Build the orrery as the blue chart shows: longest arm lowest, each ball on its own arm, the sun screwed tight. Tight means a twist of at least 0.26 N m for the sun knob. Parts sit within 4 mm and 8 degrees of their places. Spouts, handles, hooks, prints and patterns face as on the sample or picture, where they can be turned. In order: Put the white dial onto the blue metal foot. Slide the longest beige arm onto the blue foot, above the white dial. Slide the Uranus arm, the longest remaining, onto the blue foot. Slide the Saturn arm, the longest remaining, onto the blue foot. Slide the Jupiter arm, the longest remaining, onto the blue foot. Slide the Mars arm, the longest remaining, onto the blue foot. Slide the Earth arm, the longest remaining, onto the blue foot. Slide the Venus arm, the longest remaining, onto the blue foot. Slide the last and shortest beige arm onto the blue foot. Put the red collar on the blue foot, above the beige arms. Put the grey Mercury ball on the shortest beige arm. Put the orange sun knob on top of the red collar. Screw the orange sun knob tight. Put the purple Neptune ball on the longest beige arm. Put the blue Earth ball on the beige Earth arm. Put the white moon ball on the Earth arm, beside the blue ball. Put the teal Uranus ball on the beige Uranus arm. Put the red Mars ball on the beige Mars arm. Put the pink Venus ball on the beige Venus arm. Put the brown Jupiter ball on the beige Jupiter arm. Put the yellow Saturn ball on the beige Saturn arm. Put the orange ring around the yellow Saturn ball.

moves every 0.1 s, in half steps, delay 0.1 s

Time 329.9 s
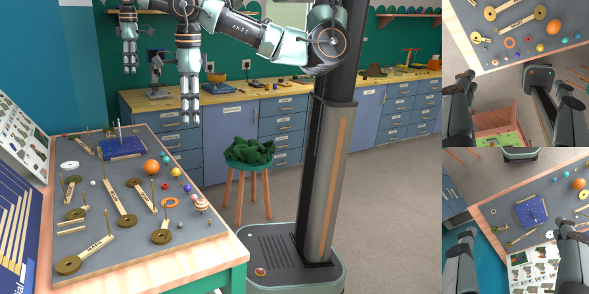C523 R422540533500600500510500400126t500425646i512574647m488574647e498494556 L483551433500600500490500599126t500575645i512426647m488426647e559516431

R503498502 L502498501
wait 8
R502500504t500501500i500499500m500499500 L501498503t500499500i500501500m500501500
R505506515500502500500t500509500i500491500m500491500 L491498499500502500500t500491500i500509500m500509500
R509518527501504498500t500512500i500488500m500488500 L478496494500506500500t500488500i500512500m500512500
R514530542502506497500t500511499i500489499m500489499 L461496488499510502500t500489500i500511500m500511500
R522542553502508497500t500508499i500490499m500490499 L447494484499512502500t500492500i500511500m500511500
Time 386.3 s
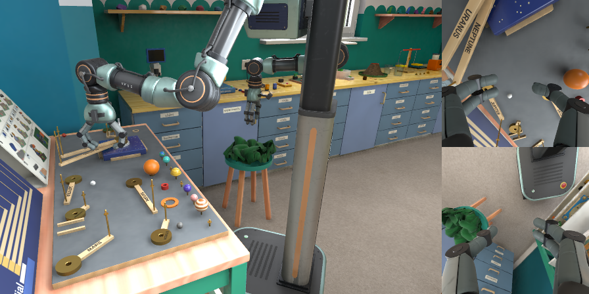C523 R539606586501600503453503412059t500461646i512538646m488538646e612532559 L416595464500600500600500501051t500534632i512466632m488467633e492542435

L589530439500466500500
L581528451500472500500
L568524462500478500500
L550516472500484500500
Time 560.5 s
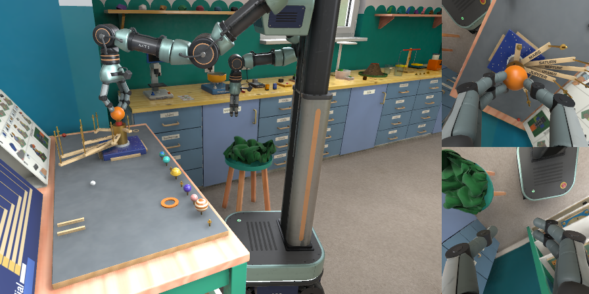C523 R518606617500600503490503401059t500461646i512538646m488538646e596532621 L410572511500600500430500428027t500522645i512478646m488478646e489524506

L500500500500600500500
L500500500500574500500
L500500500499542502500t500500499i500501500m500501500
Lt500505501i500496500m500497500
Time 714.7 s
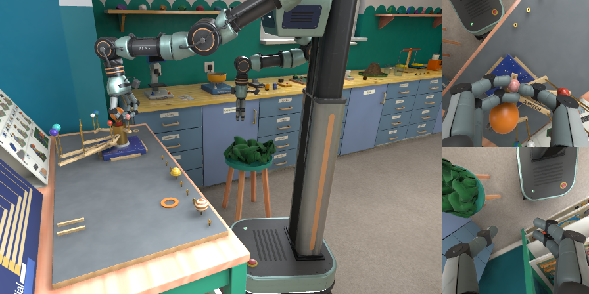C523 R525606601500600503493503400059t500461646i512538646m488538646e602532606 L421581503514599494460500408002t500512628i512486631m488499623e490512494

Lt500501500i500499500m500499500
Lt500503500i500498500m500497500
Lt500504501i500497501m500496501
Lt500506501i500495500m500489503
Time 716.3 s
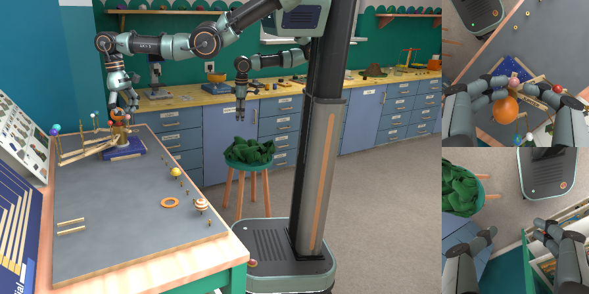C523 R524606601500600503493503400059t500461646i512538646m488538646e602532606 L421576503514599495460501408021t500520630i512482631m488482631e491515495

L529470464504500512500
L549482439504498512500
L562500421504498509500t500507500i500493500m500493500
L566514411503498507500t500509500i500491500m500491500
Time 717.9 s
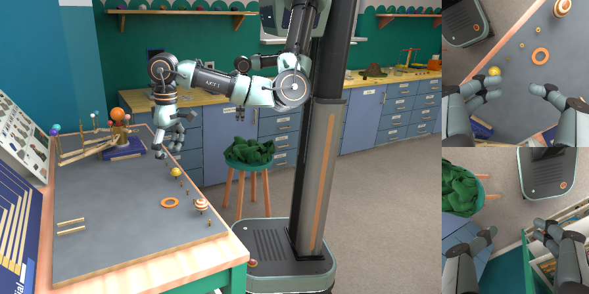C523 R524606601500600503493503400059t500461646i512538646m488538646e602532606 L469588439500600500466500406039t500529630i512473631m488473631e548540439

L565524413500498500500
L566524416500496500500
L563522419
L556520427
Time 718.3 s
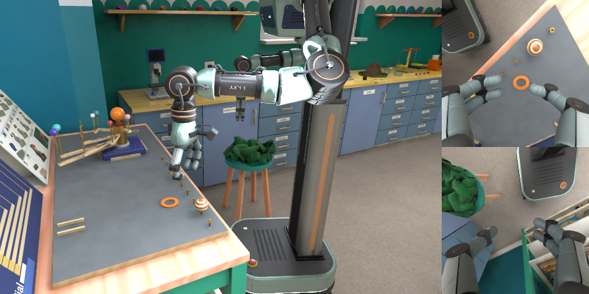C523 R524606601500600503493503400059t500461646i512538646m488538646e602532606 L481593423500600500467500405039t500529630i512473631m488473631e559530425

L545516441499498502500
L532510459
L519506476
L508504491
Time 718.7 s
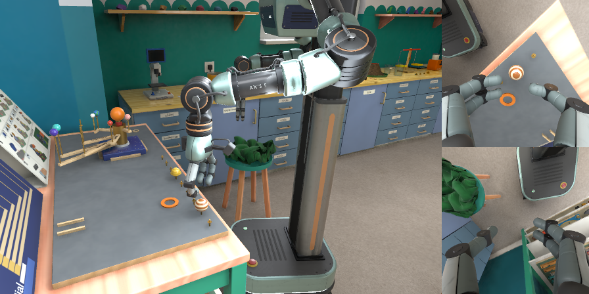C523 R525606601500600504493503400059t500461646i512538646m488538646e602532606 L489596412499600500468500405039t500529630i512473631m488473631e566517414

L502504501
L501502503
hold
hold
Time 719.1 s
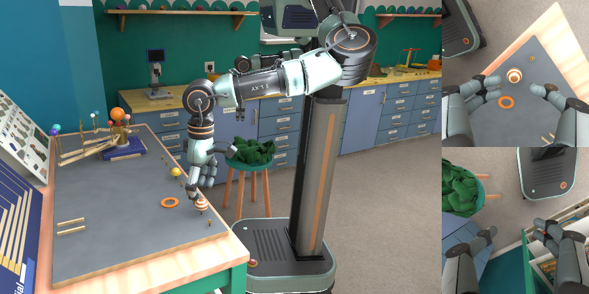C523 R524606601500600504493503400059t500461646i512538646m488538646e602532606 L490597411499600500468500405039t500529630i512473631m488473631e566516414

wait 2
L498498503
hold
L500498504
hold
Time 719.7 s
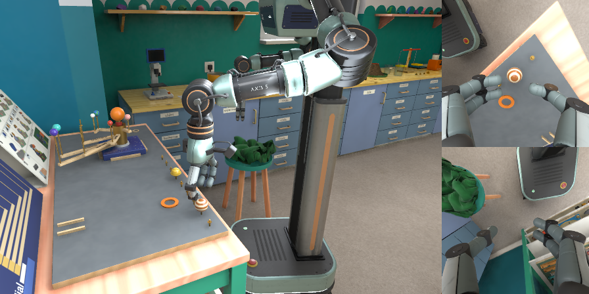C523 R524606601500600504493503400059t500461646i512538646m488538646e602532606 L490597411500600500468500405039t500529630i512473631m488473631e566517414

hold
L499506502
L499516502
L498528503
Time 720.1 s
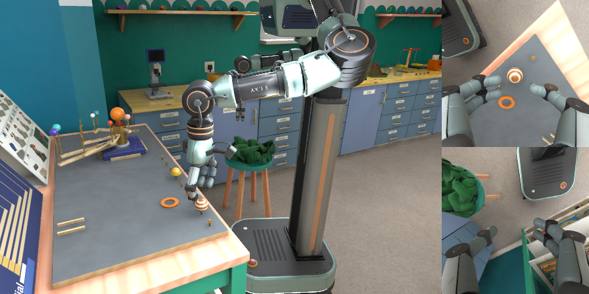C523 R524606601500600504493503400059t500461646i512538646m488538646e602532606 L490598411500600500468500405039t500529630i512473631m488473631e566518414

L500538504
L500538504
L501530503
L501522503
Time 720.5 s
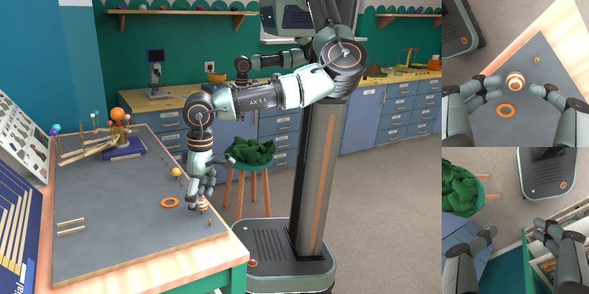C523 R524606601500600504493503400059t500461646i512538646m488538646e602532606 L489605412500600500468500405039t500529630i512473631m488473631e565524419

L500512500
L499506502
hold
L502498501
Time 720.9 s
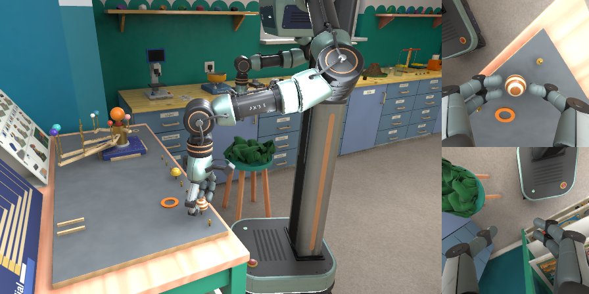C523 R524606601500600504493503400059t500461646i512538646m488538646e602532606 L489608412499600500468500405039t500529630i512473631m488473631e565527422

Lt500493500i500505500m500504500
Lt500492500m500505500
Li500505500m500505500
Li500505500m500505500
Lt500504500i500501500m500501500
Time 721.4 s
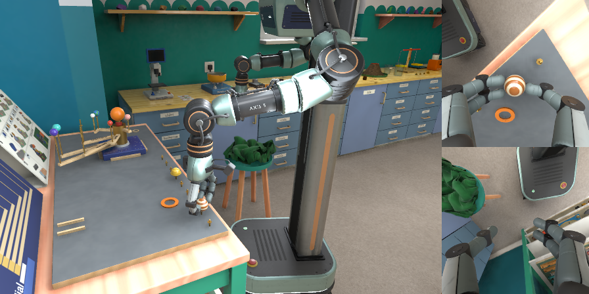C523 R524606601500600504493503400059t500461646i512538646m488538646e602532606 L489608412499600500468500405028t500522630i512477631m488477631e565527422

Lt500502498i500501499m500501499
Lt500499498i500502499m500501499
Lt500495498i500504498m500504499
Li500504499
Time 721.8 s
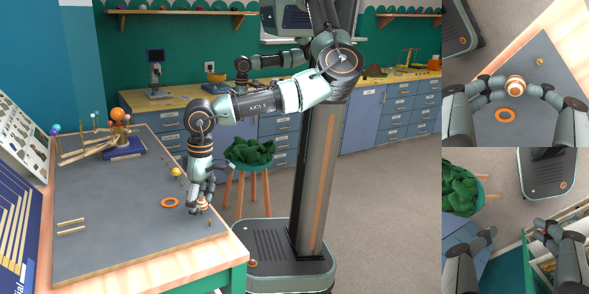C523 R524606601500600504493503400059t500461646i512538646m488538646e602532606 L489608412500600500468500405026t500523628i512479630m488480630e565527422

Li500504499
Lt500497499i500504499m500503499
Lt500496499i500505499
hold
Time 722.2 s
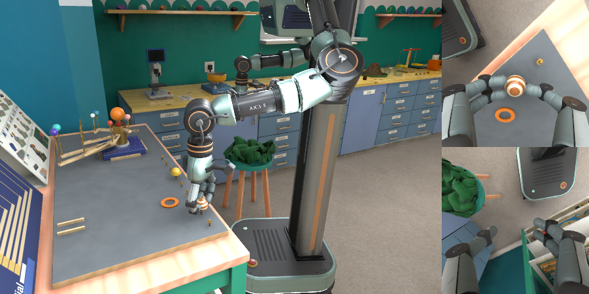C523 R524606601500600504493503400059t500461646i512538646m488538646e602532606 L489608412500600500468500405024t500522629i512480630m488481630e565527422

Lt500495499m500504499
L502490501i500505498
L502480501
L501474503t500495498
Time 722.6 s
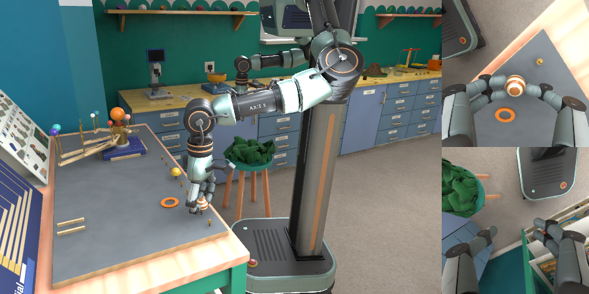C523 R524606601500600504493503400059t500461646i512538646m488538646e602532606 L489608412500600500468500405024t500522629i512480631m488481630e565526422

L496472507
L484470518
L471466532
L467472538
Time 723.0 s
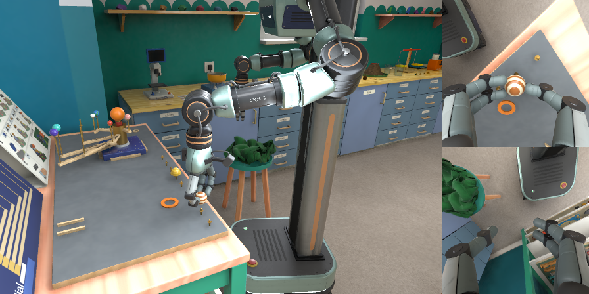C523 R525606601500600504493504400059t500461646i512538646m488538646e602532606 L487601414499600500468500405024t500522629i512480631m488481631e564525420

L469480535500498500500
L474486531
L475486529
L465484542
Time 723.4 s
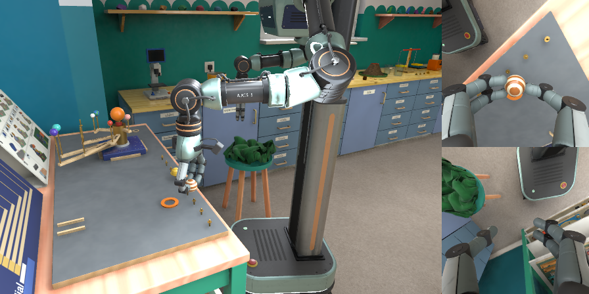C523 R524606601500600504493503400059t500461646i512538646m488538646e602532606 L481598420500600500469500405024t500522629i512480631m488481631e560530425

L450478559500498500500
L436472574
L430470577498498499500
L428470580498498499500
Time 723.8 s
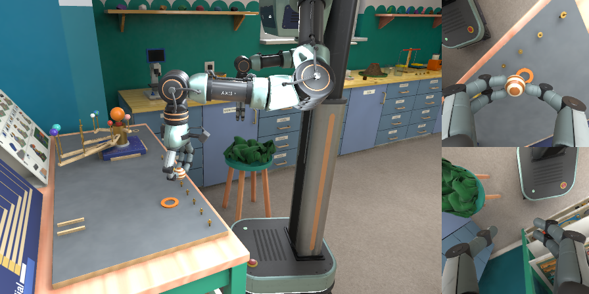C523 R524606601500600504493504400059t500461646i512538646m488538646e602532606 L472594430499600500470500405024t500522629i512480631m488481631e552537434

L428470583500498500500
L436472574500498500500
L444474564500498500500
L461480544500498500500
